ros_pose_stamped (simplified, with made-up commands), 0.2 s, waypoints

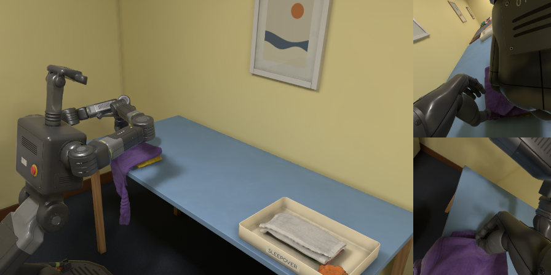R 488 173 858, 0 -28 -96, 42 87 -25, 0, tips 14 39 125, 22 49 125, 2 48 126, -13 47 121, -28 49 109. L 613 157 855, 0 -22 -97, -26 94 -22, 37, tips 14 -21 124, 21 -73 126, 4 -72 126, -13 -73 122, -28 -74 109. Base. Camera -558 -1467 1721, 66 64 -40, 71 -71 3
right_pose: {position: {x: 0.4876, y: 0.1734, z: 0.8583}, orientation: {x: 0.215, y: 0.966, z: -0.137, w: 0.031}}
right_gripper: {position: 0.0000}
right_thumb: {thumb_x: 0.0139, thumb_y: 0.0385, thumb_z: 0.1250}
right_index: {index_x: 0.0220, index_y: 0.0486, index_z: 0.1251}
right_middle: {middle_x: 0.0019, middle_y: 0.0482, middle_z: 0.1259}
right_ring: {ring_x: -0.0129, ring_y: 0.0472, ring_z: 0.1214}
right_little: {little_x: -0.0280, little_y: 0.0489, little_z: 0.1093}
left_pose: {position: {x: 0.6133, y: 0.1567, z: 0.8553}, orientation: {x: 0.130, y: -0.985, z: 0.112, w: 0.014}}
left_gripper: {position: 0.0367}
left_thumb: {thumb_x: 0.0140, thumb_y: -0.0208, thumb_z: 0.1237}
left_index: {index_x: 0.0214, index_y: -0.0725, index_z: 0.1255}
left_middle: {middle_x: 0.0041, middle_y: -0.0725, middle_z: 0.1257}
left_ring: {ring_x: -0.0126, ring_y: -0.0726, ring_z: 0.1220}
left_little: {little_x: -0.0279, little_y: -0.0744, little_z: 0.1089}
base: {forward: 0.0000, left: 0.0000, turn_left: 0.000}

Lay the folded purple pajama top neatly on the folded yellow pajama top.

right_pose: {position: {x: 0.4869, y: 0.1731, z: 0.8584}, orientation: {x: 0.215, y: 0.966, z: -0.137, w: 0.031}}
right_thumb: {thumb_x: 0.0192, thumb_y: 0.0724, thumb_z: 0.1086}
right_index: {index_x: 0.0185, index_y: 0.0304, index_z: 0.1163}
right_middle: {middle_x: 0.0047, middle_y: 0.0383, middle_z: 0.1205}
right_ring: {ring_x: -0.0129, ring_y: 0.0478, ring_z: 0.1214}
right_little: {little_x: -0.0279, little_y: 0.0496, little_z: 0.1093}
left_pose: {position: {x: 0.6117, y: 0.1574, z: 0.8295}, orientation: {x: 0.130, y: -0.987, z: 0.089, w: 0.012}}
left_gripper: {position: 0.0354}
left_thumb: {thumb_x: 0.0142, thumb_y: -0.0208, thumb_z: 0.1237}
left_index: {index_x: 0.0214, index_y: -0.0715, index_z: 0.1255}
left_middle: {middle_x: 0.0030, middle_y: -0.0725, middle_z: 0.1259}
left_little: {little_x: -0.0279, little_y: -0.0745, little_z: 0.1089}
base: {forward: 0.0002, left: 0.0004, turn_left: 0.000}
